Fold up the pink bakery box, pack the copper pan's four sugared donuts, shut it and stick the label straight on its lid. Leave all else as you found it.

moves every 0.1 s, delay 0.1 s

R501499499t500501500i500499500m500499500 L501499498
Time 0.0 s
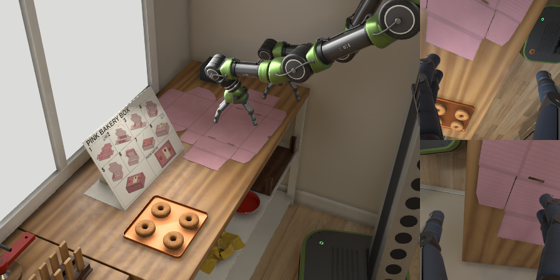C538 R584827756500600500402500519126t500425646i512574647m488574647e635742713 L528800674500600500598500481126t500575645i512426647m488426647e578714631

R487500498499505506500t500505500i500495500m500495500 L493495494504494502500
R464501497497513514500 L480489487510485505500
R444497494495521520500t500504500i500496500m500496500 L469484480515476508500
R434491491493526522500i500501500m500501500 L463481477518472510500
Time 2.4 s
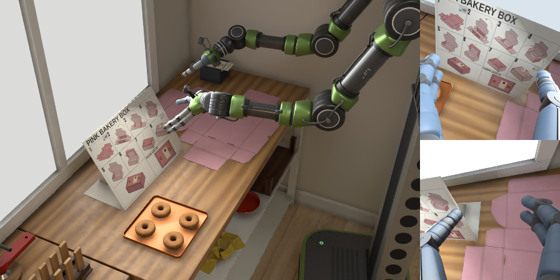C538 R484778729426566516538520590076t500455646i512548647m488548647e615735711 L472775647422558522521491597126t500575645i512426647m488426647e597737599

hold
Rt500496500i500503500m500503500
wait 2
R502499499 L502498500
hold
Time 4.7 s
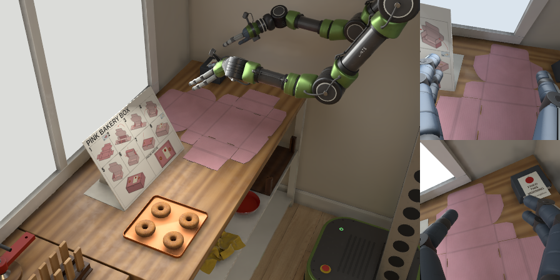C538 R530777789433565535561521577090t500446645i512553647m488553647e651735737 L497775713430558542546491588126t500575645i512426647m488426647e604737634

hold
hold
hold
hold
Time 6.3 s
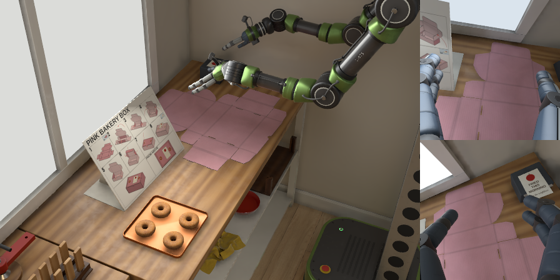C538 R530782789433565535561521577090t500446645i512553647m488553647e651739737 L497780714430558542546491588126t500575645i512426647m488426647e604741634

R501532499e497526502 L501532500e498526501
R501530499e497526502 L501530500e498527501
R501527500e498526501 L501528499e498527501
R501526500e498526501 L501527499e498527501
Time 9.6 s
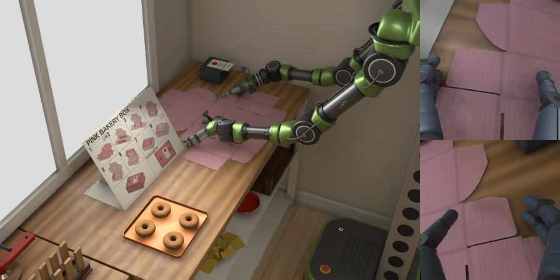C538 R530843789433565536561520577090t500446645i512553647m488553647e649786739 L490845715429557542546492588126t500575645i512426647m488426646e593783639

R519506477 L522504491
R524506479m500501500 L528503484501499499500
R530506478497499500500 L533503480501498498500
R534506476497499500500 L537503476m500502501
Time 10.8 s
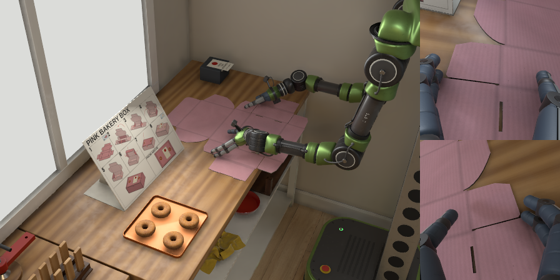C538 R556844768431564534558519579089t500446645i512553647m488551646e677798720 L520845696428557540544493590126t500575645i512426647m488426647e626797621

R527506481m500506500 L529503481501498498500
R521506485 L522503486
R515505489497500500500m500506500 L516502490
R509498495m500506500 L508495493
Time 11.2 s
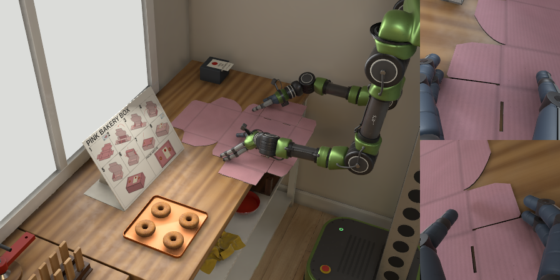C538 R564844762431565534557519580090t500446645i512553647m488552647e685799715 L528845691427557539543493590126t500575645i512426647m488427647e636799616

R503490501t500501500m500502500 L503486496
R496477506496500500500i500499500 L507473506502498499500m500500499
R489466511493499499500t500503500i500497500m500498500 L516463516501499500500t500498500i500501500
R486467514486496498500t500505500m500497500 L528464521497504498500t500496501i500503501m500502500
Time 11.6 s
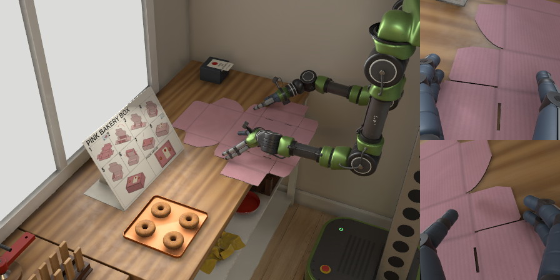C538 R564840763432566531557521580090t500446645i512553647m488554647e687799715 L530840691428557538541492591126t500575645i512426647m488428647e639799615

R487475516479493496500t500503500i500497500 L535471520491510495500t500497500i500503500m500502500
R488484516473490494500t500503500i500497500m500498500 L537484514485516492500t500497501i500503501m500503501
R490489517471489494500t500508500i500493500m500494500 L537496509480520490500t500492503i500507502m500507502
R491493516470489494500t500501500i500499500m500499500 L536504505478522488500t500499500i500501500m500501500
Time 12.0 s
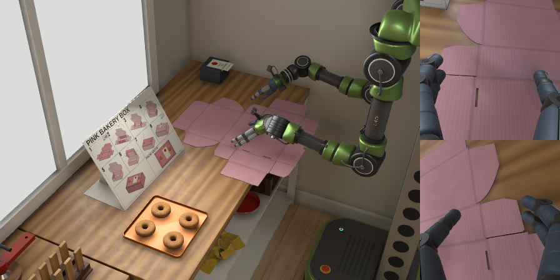C538 R560832767433574510552537577083t500451645i512549647m488552647e677798722 L541832697435565540551499586124t500571646i512430647m488430647e641799614

R492495516470489494500t500505500i500496500m500496500 L535507502477523488500t500494501i500504501m500504501
R492495516469489493500t500498500i500501500 L534509501476524487500t500502498i500499499m500500499
R493495516470489493500t500499500i500499500m500497500 L533510501476524487500t500499500i500501500m500502500
R494495514474491494500 L533511501476524487500t500490502i500509502m500509502
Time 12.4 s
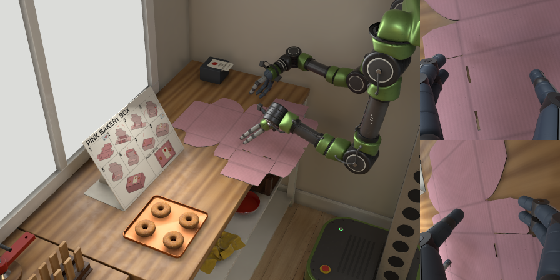C538 R557831772439575475546559566076t500454645i512546647m488547647e664792736 L552835698455582535572511568117t500567647i512433648m488434648e636799617

R495495510480493496500 L532510502477523488500t500499499i500502499m500501499
R497496505488496498500 L529508501480520489500
R499497502494498499500 L524505501484516492500t500502499i500498499m500499499
L516503500490510494500t500502499i500498499m500498499
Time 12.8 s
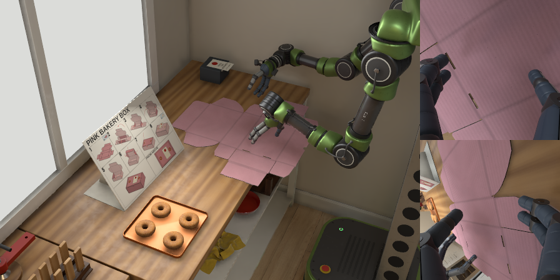C538 R555830775445570455544570556076t500453645i512546647m488546647e653784749 L563839698473594521588515545112t500565646i512436647m488436647e629798623

L508501500495505497500t500496500i500502500m500503500
Lt500501499i500500499m500499499
hold
hold
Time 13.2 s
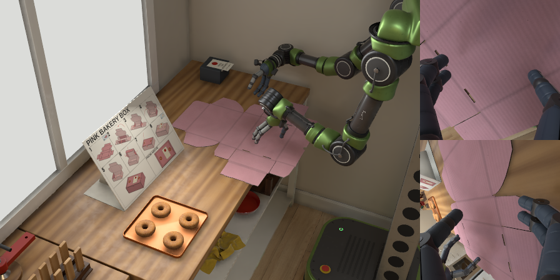C538 R555830775445570454544571555076t500453645i512546647m488546647e653784750 L566839698477596517591515538110t500564646i512436647m488437647e627797626

hold
Lt500501500m500499500
R501505500 L504504499
R500515502500499500500 L510513498
R500519503 L512519498
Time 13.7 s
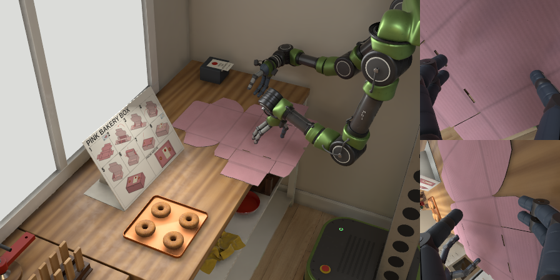C538 R555831775445570454544571555076t500453645i512546647m488546647e653783750 L566840698478596517591515539114t500566646i512435646m488435646e627797626

R500514502 L510521498
L505519499
L502517499
R498500493501500500500 L501515499
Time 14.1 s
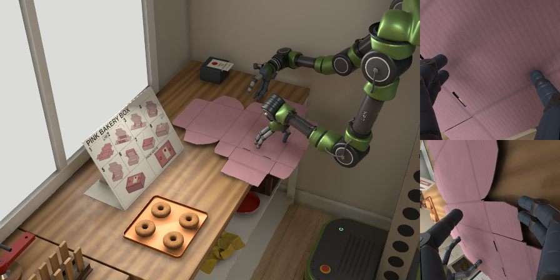C538 R555835776446570453544571555076t500453645i512546647m488546647e650781753 L569846698478596517591514539114t500566646i512435646m488435646e629798624

R491502481
R488498473500500499500
R488488473498499498500 Lm500502501
R490477476495499498500 Lt500502500
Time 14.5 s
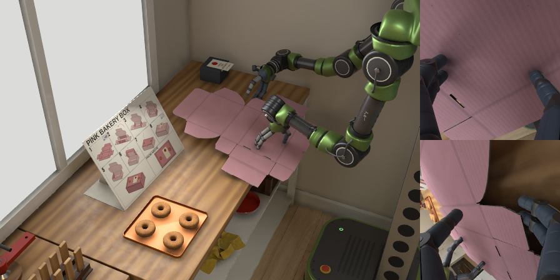C538 R553835770446570454544571556076t500453645i512546647m488546647e650782750 L569847698478596518591514539113t500565646i512435646m488433646e629797624

R491470479493499498500
R489479480491499498500 Lt500502500m500503502
R485498481490499499500m500498500
R482514482492499499500 Lt500503500
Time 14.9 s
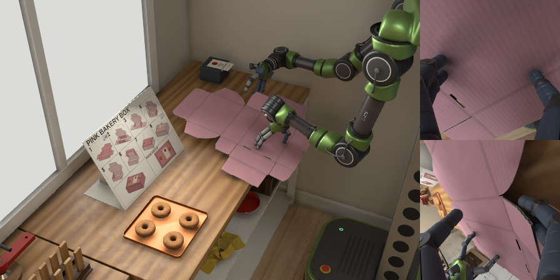C538 R549828764448568448545574551077t500453645i512546647m488548647e650784747 L569847698478596517591514539114t500565646i512435646m488434646e629798624

R482519481494499500500m500496500
R483517479 Lm500504501
R484513476 Lm500503501
R490507478502498505500m500496500 L500511499t500503499m500503501
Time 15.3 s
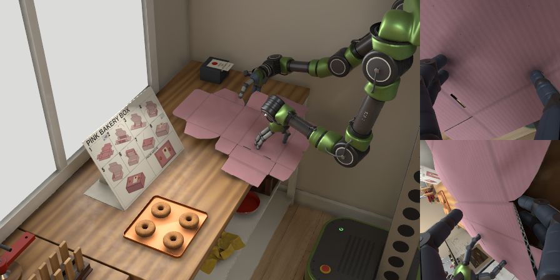C538 R544833757449564443545577546077t500453645i512546647m488548646e644780749 L569847698478596517591514539114t500566646i512435646m488434646e629797624

R498499482506493514500 L500511499500500499500
R507494487511489522500m500495500 L499511499501500497500m500504502
R512492489515487526500m500495500 L499511499502500496500
R516494488518486526500 L499511499502500496500
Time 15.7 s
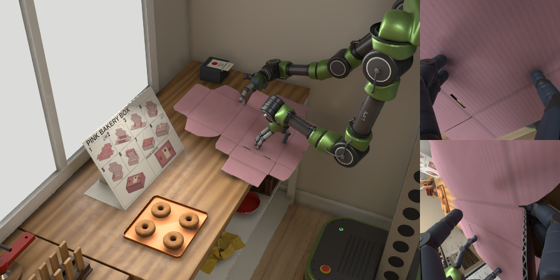C538 R543833752444560443528578555077t500453645i512546647m488548646e643780747 L569847698479596517591513539115t500567645i512435646m488434646e628797624

R519496487520487525500m500494501 L499511499503501495500
R522500485522487524500 L498511499503501495500t500501500
R523503485523486523500m500493501 L498511499503501494500
R524505485524485521500 L498511499504501493500m500505502
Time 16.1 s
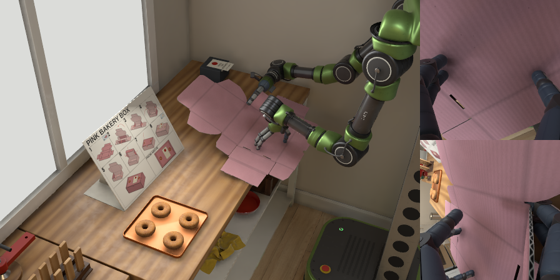C538 R549832748435555447497567574078t500453645i512549646m488547647e649785743 L569847698481596518592511539117t500569645i512435646m488434646e628797625

R524508487525484520500i500495500 L497511499504501493500t500498500
R524510488526485519500i500493500m500494500 L497511499504501493500t500497501m500505503
R523510489527486519500 L498511499m500505503
R522510490528487519500i500491501 L498511499503500496500t500495502
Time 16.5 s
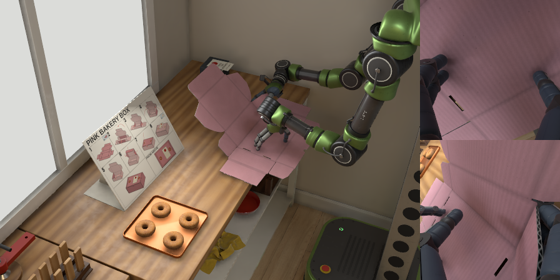C538 R556835745431554452471540587078t500453645i512550646m488546647e655789738 L568847698485597520592506538118t500570644i512435646m488435646e627797625

R521512492528488519500i500491501
R520513494529488518500i500490501 Lt500493502
R519515496529487516500m500496499
R517516498528486513500i500490500m500497499 L499511499t500492502
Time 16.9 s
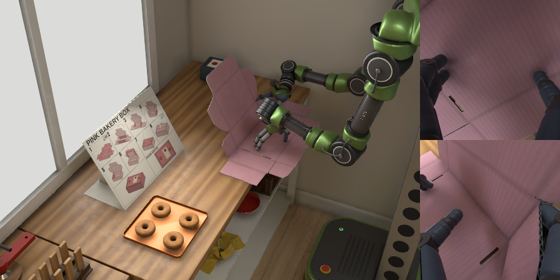C538 R562839743426553459454504589076t500453645i512549646m488543647e663793732 L568847698487597521592504538118t500570644i512435646m488435647e626797625

R516518499526485511500i500489500m500499499 Lt500491503m500505501
R512519500521487508500
R508519499514491505500i500490501m500501500 Lt500490503
R504517499m500503500 Lt500489503
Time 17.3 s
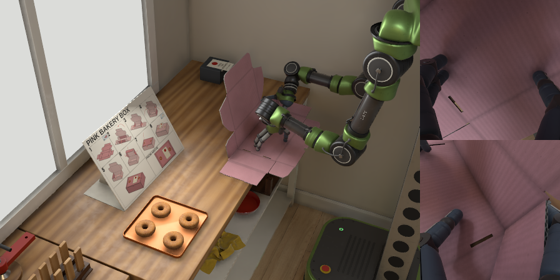C538 R567843744425554462442475578074t500453645i512546646m488542646e667795729 L568847698487597521592503538118t500570644i512435646m488434647e626797625

R501515498m500504501
R500515499 L496503495501500500500t500492504i500496500m500502502
L491489488503500501500m500502502
L484478480508500504500t500489503i500500501m500504502
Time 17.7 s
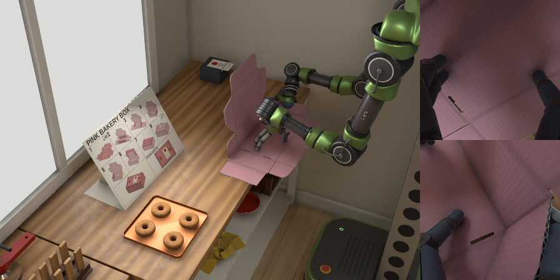C538 R567845743425553460441473576074t500454645i512545647m488546647e667795729 L568847698487597522592503538117t500568646i512433646m488435647e626797626

Rt500498501i500494501 L479473476515500508500t500496501m500501500
R501514499505500500500 L475475474521501512500t500495501i500509502m500505501
Rt500497501i500496500 L472482472526501514500t500504498i500502500m500499499
Ri500496500 L468486471528501516500t500502497i500503499m500500498
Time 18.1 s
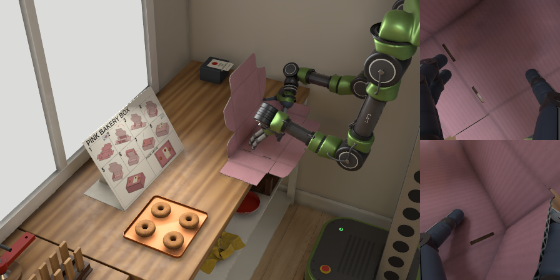C538 R567845743426553459440474575073t500455645i512544647m488546647e666795730 L561839690480590538592504538105t500560648i512437648m488438648e629798621

Rt500496501i500496500 L465490471528501516500m500500498
Ri500496500 L463493473524502516500t500499499i500503499m500502499
Rt500495501i500497500 L463497475518502514500t500496500i500504500m500504500
L463500476512503511500t500495500i500505500m500505500
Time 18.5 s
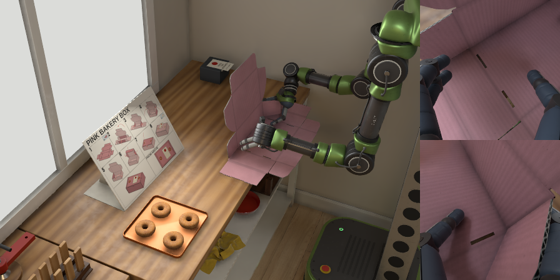C538 R567845743426553459439474575073t500455645i512544647m488546647e666794730 L550835682467570564592508538105t500562645i512439647m488439647e634798616

Rt500494501 L462503476506504509500t500495500i500505500m500505500
Ri500497500 L463506479502504507500t500495500i500505500m500505500
Rt500493501 L464507484500504505500t500495500i500505500m500505500
Ri500498500 L467507493499503503500t500495500i500505500m500505500
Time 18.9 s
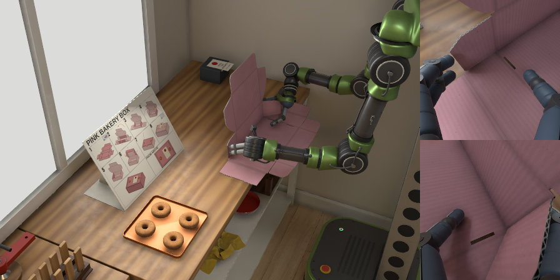C538 R567845743426553458439474575073t500455646i512545647m488546647e666794730 L538836675463561570592515535093t500555646i512445647m488445647e628798616

Rt500492501 L471506503499502502500t500495500i500505500m500505500
L477505514t500495500i500505500m500505500
Ri500498500 L484504524t500495500i500505500m500505500
Rt500491500 L496502530t500495500i500505500m500505500
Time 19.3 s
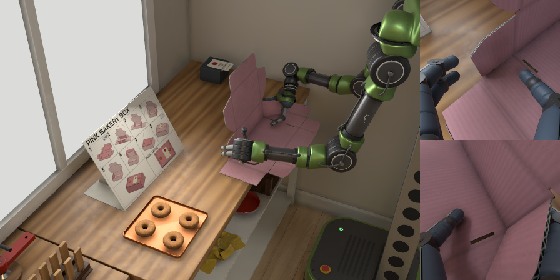C538 R567845743426553458439474575074t500455646i512545647m488546647e666794730 L528838676464560571593517533082t500549645i512451647m488451647e618796618

Ri500499500 L512501533500499500500t500495500i500505500m500505500
L528501525501499501500t500494500i500504500m500504500
R501514499t500491500 L541502508502498503500t500488499i500509500m500509500
Rt500491500i500499500 L548506494504497505500t500498500i500502500m500502500
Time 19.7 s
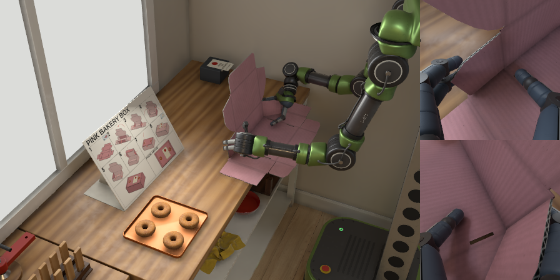C538 R567845743426553458439475575074t500454646i512545647m488546647e666794730 L532838685463560571592518534070t500543645i512456647m488455646e619796619

Rt500490500 L552513489505496506500t500503500
L550516498506496507500i500497500
Ri500499500 L546512515506496507500
Ri500499500 L537507532506496507500
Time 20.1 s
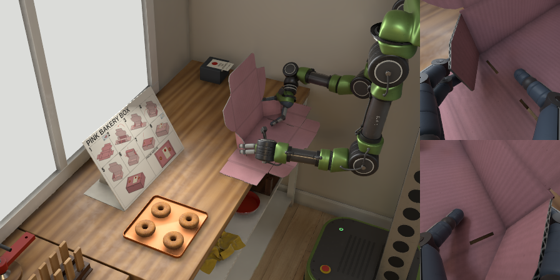C538 R567845743426553458439474575074t500454646i512545647m488546647e666794730 L548842683456553572590522539070t500543645i512455647m488458647e638799615

Ri500499500 L526504545505497506500i500502500
Rt500489499i500500501 L513504548504498505500i500503500
Ri500501500 L501503546i500504500
Ri500499500 L493502537
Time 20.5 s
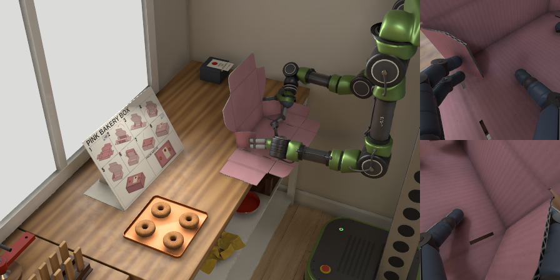C538 R567845743426553459439474575075t500454645i512546647m488546647e666794730 L557843697450546573587526543070t500544645i512455647m488458647e646798612

Rt500489500i500499500 L490501528i500504500
Rt500489500i500498500 L491502518
L494501511
Rt500489500 L497501505500500500500
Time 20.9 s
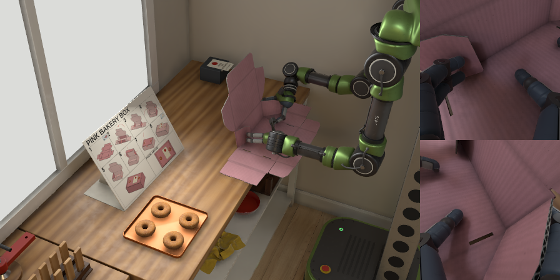C538 R567845743426553458439474575076t500453645i512547647m488546647e666794730 L554844705450546573586526543069t500544645i512458646m488458647e640799614

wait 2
Rt500488500i500498500 Li500499500
Ri500497500
hold
L499501500
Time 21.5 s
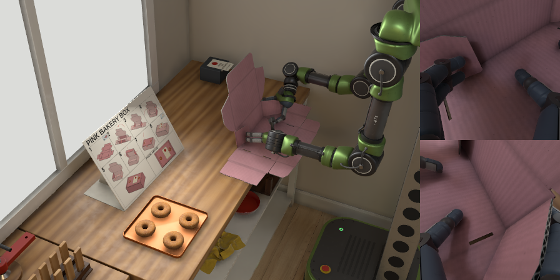C538 R567845744426553459439474575076t500453645i512547647m488546647e666794730 L554844706449545573586526544069t500544645i512459646m488458647e639799615

L498502500i500498500
hold
hold
Li500498500
